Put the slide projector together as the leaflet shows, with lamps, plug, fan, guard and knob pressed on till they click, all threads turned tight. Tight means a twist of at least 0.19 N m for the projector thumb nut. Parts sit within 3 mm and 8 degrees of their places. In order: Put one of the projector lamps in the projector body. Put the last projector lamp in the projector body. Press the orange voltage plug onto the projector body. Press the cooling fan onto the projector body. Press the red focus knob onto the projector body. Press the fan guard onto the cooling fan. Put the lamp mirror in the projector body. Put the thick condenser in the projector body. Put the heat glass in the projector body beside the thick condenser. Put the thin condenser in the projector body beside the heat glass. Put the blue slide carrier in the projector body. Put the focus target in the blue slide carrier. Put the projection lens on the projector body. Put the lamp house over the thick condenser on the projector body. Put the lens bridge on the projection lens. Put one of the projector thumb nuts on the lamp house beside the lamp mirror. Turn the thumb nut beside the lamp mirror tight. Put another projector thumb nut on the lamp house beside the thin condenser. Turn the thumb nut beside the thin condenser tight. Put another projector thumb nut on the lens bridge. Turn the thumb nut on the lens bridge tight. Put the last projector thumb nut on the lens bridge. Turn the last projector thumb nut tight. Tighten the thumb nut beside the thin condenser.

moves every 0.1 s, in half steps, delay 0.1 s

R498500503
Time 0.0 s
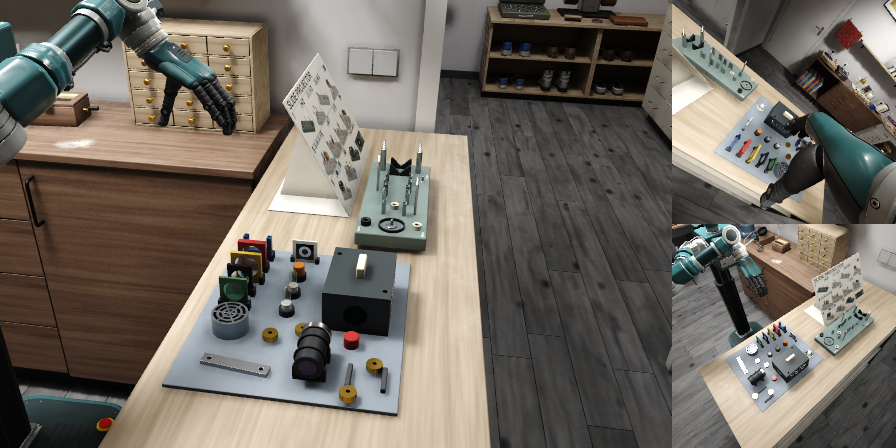C530 R444600505500600501599500487096t515488623i521606624m504606625r487607622l472604602e389576435

hold
Ri501500500r500489501l500498501
Ri502500500m501500500r500458494l502476507
Rm502500500r502436467l506446496
Rm502500500r503447447l507438468
Ri501500500r502475452l504460454
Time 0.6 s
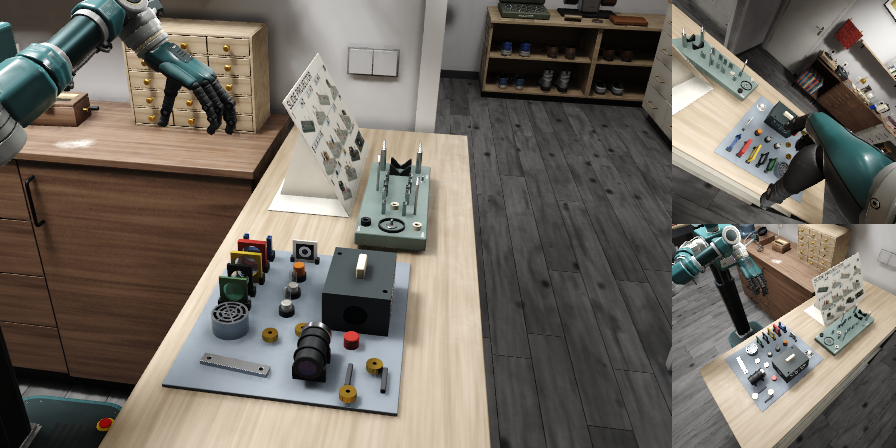C530 R444600505500600501599500487096t515488623i523606624m506606625r489544593l477552599e389576435

Rl502486464
hold
Rr500500498l501500497
R498492503l501500498
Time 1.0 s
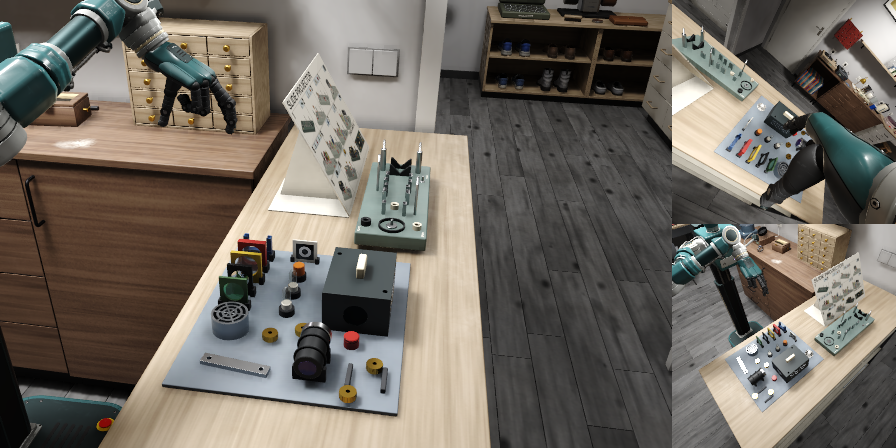C530 R444600505500600501599500487096t515488623i524605624m506606625r490540567l479538563e389576435

R498478503r500500499l501500498e498482499
R498466503e498468499
R498462503l500500498e500464500
R498468503e500468497
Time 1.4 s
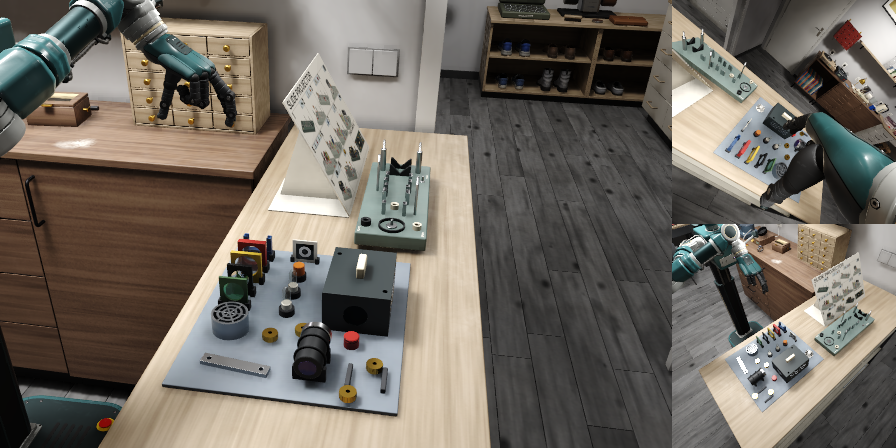C530 R444594505500600501599500487096t515488623i524605624m506606625r490540566l479538562e389570435

R499482502
Rl500501499
hold
hold
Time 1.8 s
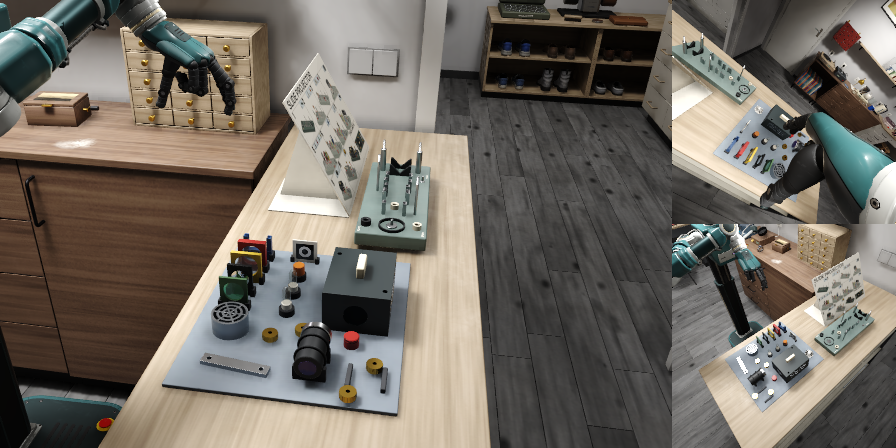C530 R444592505500600501599501487096t515488623i524605624m506606625r490540566l478539560e389568435

hold
hold
B500498501
B499494504
B498488508
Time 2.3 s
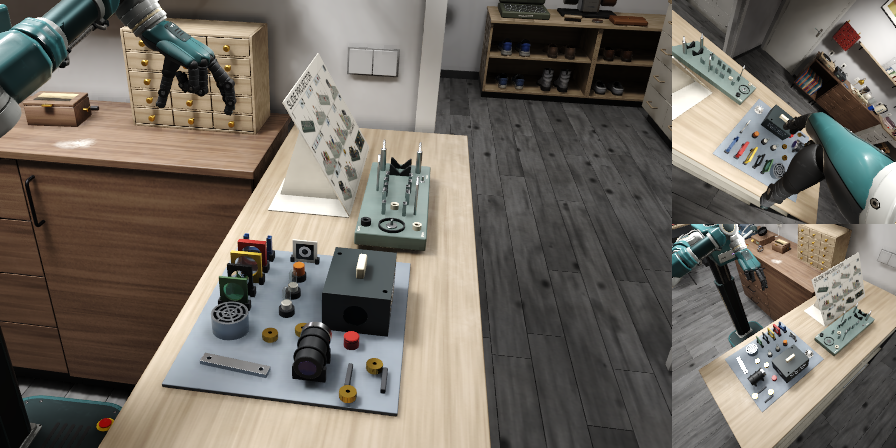C530 R444592505500600501599500488096t515488623i524605624m506606625r490540566l478539560e389568434

B497481512
B496476515
B495471518
B495467521
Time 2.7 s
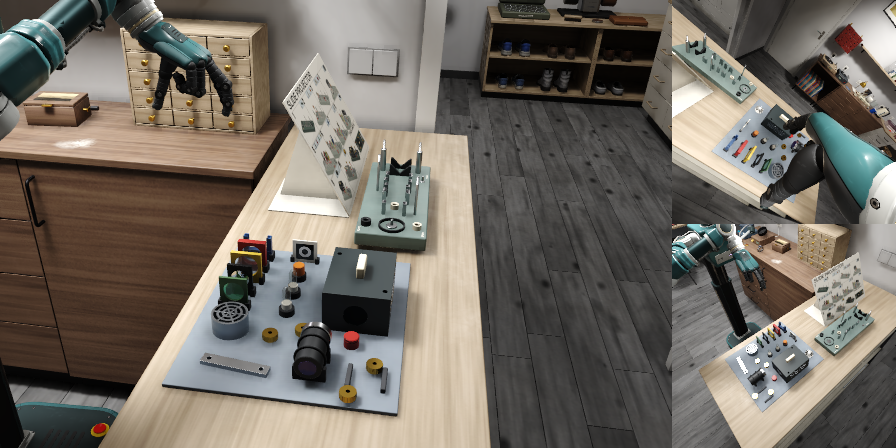C530 R443592501500600501600500491096t515488623i524605624m506606625r490540566l478539560e390568427

B495462524
B494458526
B494455528
B493452530
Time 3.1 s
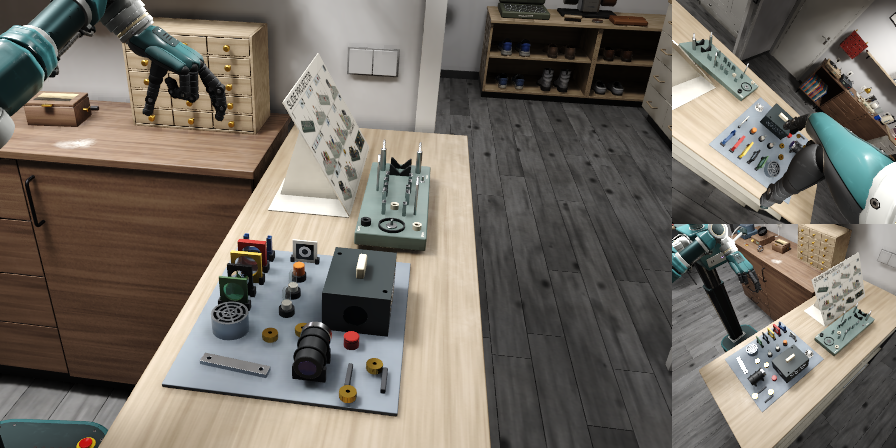C530 R441592494499600501600501499096t515488623i524605624m506606625r490540566l478539560e394568416

B493449532
B493447534
B493446535
B493445535
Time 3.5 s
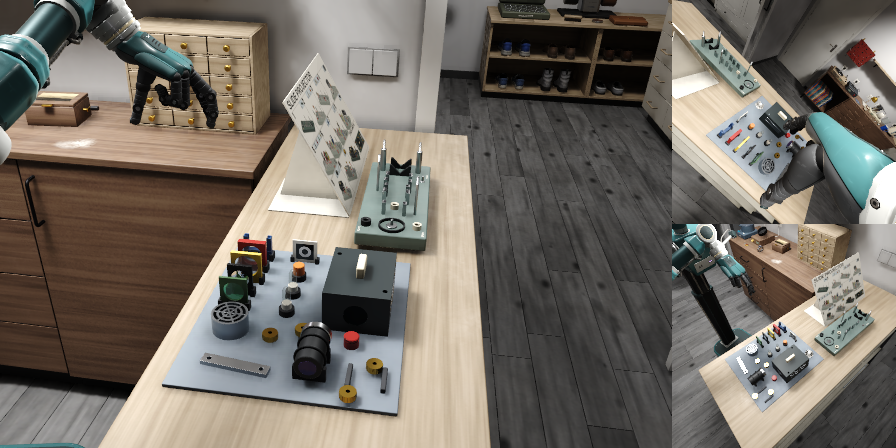C530 R438592483499600501600500510096t515488623i524605624m506606625r490540566l478539560e400568403

B493444535
B493445535
B492446534
B492447533
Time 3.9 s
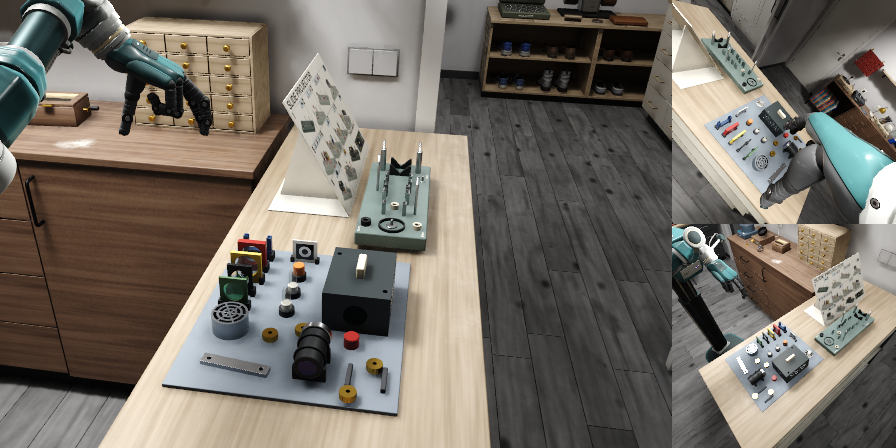C530 R438592473499600501598501520096t515488623i524605624m506606625r490540566l478539560e408568389

B493449532
B493451531
B494454529
B494458527
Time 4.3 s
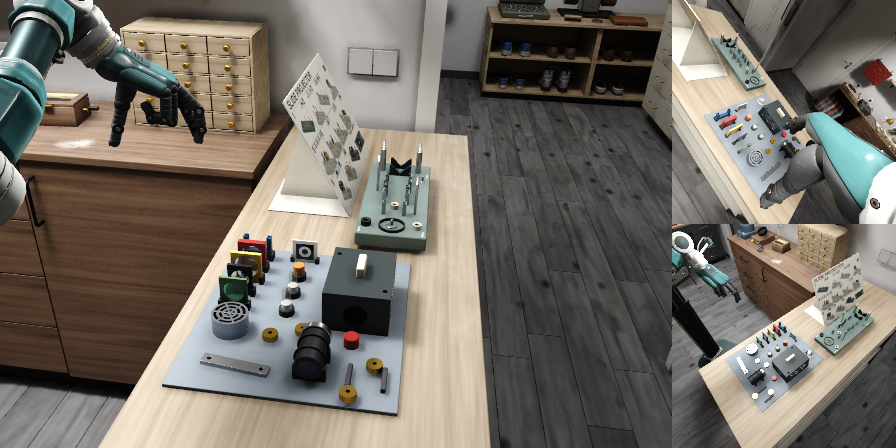C530 R438592464499600501596500529096t515488623i524605624m506606625r490540566l478539560e416568377

B495463524
B495467521
B496471518
B496476515
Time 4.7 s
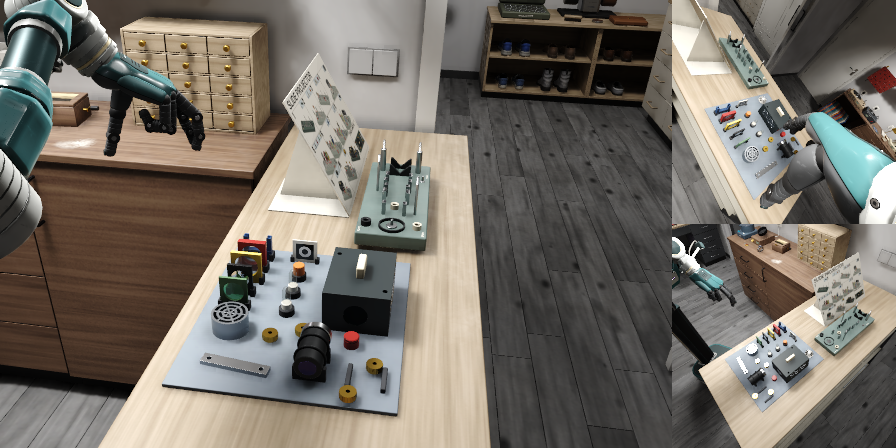C530 R438592458499600501594500535096t515488623i524605624m506606625r490540566l478539560e422568370

B497481512
B498487509
B499493505
B499497502
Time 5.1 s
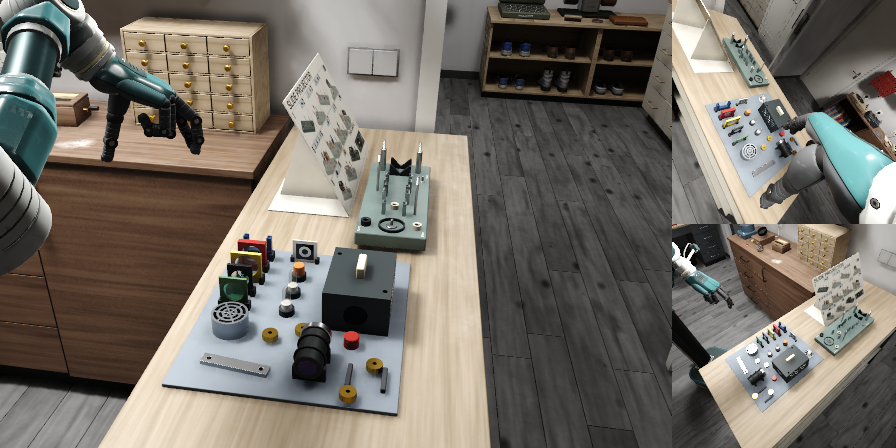C530 R438592455499600501593500538096t515488623i524605624m506606625r490540566l478539560e425568367

B499498502
B499495504
B498491508
B497487511
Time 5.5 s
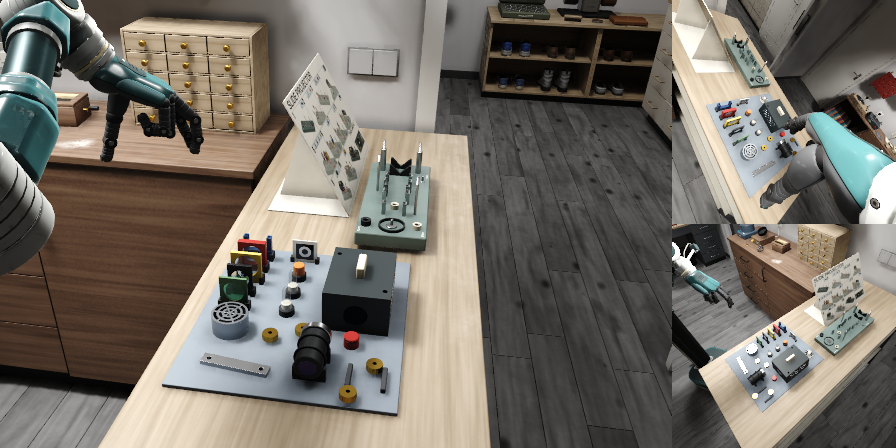C530 R438592455499600501592500539096t515488623i524605624m506606625r490540566l478539560e425568366

B496484514
B496481517
B495478520
B494476523
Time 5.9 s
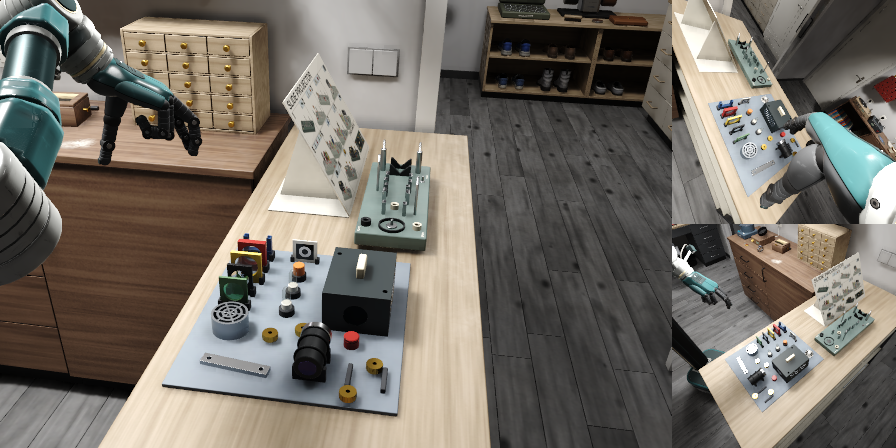C530 R438592453499600501590500543096t515488623i524605624m506606625r490540566l478539560e429568364

B494473525
B493470527
B493466530
B492464533
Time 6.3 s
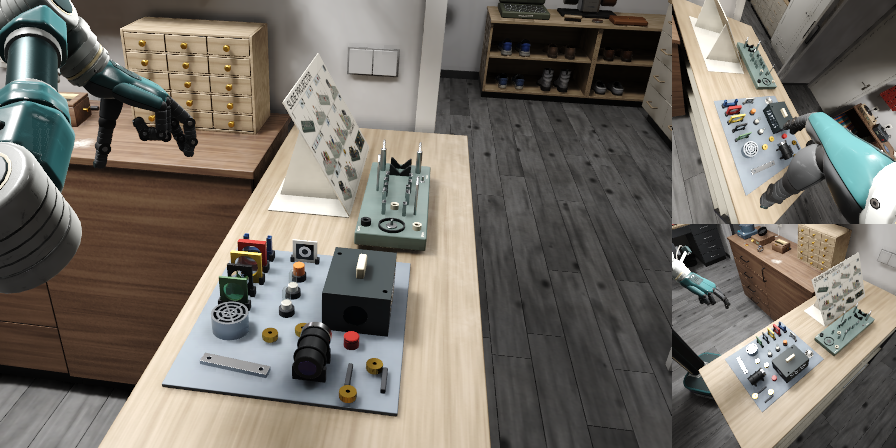C530 R437592450499600501586500551096t515488623i524605624m506606625r490540566l478539560e436568360

B492461535
B491459537
B491457539
B490455541
